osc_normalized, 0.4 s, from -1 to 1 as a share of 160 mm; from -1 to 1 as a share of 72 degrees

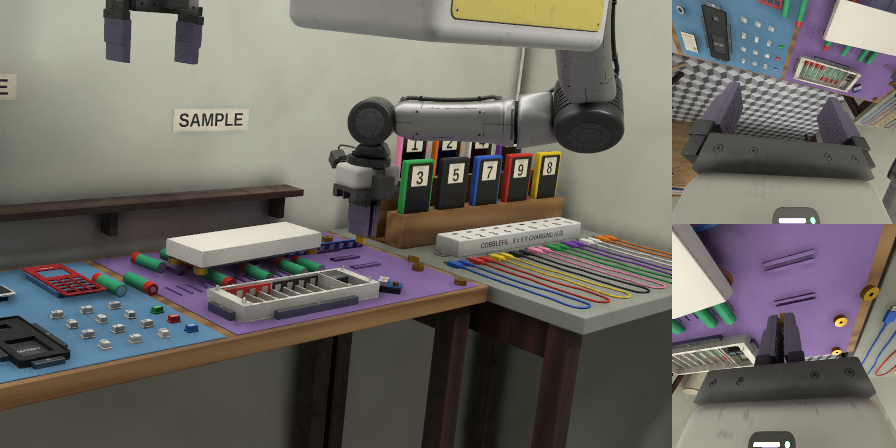R 391 -353 68, 1 0 -100, -13 -99 0, 6. L 420 51 333, 0 0 -100, 0 -100 0, 94. Base. Camera -563 778 405, 65 -73 -22, -73 -68 9

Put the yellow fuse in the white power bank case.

[-0.158, 0.376, -0.001, 0.000, 0.002, 0.621, 1.00, 0.000, 0.000, 0.000, 0.000, 0.000, 0.000, -1.00, 0.000, 0.000, 0.000]
